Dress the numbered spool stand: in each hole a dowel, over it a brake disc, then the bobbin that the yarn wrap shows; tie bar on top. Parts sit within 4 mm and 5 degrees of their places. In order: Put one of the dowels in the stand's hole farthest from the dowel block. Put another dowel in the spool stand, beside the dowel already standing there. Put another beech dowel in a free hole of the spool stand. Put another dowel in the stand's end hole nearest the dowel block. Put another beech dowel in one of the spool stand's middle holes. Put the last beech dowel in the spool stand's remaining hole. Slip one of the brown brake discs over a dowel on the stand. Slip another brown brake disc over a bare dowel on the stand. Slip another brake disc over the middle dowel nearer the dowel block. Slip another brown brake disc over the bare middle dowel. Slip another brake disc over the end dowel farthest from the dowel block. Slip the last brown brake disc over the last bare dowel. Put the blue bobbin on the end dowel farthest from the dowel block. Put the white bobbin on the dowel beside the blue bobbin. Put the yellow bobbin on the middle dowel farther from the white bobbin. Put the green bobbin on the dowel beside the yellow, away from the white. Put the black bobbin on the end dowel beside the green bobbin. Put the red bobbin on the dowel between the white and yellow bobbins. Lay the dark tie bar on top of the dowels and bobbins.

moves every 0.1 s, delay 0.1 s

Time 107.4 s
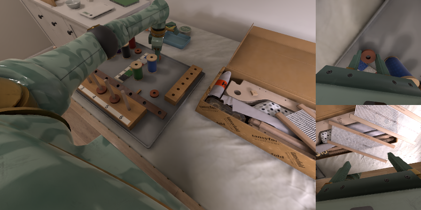C558 R646541245500600500579500439110e573484241 L501609399500600500489500401040e456554340 E536557

L470477495500488500500
L463482494499485500500
L459484494499482500500
L458485494500481500500
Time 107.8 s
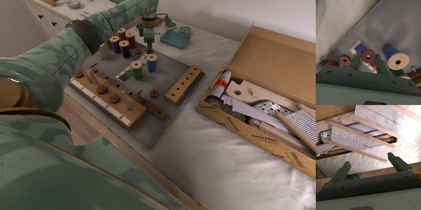C558 R646541245500600500579500439110e573484241 L488600397500600500509500400040e440552341 E536557

L458486494500482500500
L458486493499482500500
L458485493499482500500
L460485491499482500500
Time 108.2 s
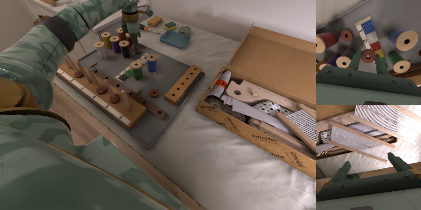C558 R646541245500600500579500439110e573484241 L470594395500600500536500407040e423548338 E536557

L462485487500482500500
L465485483500482500500
L468486480499482500500
L470486476499481500500
